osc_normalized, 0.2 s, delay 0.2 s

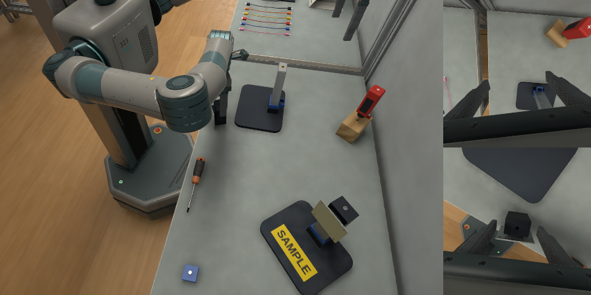R 426 30 93, 0 0 -100, 60 -80 0, 92. L 747 333 322, 0 0 -100, 43 -91 0, 128. Base. Camera 712 -632 850, -22 52 -83, 92 40 1

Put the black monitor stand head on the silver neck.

[0.001, 0.001, -0.026, -0.004, 0.004, 0.000, 0.19, 0.000, 0.000, 0.000, 0.000, 0.000, 0.000, -1.00, 0.000, 0.000, 0.000]
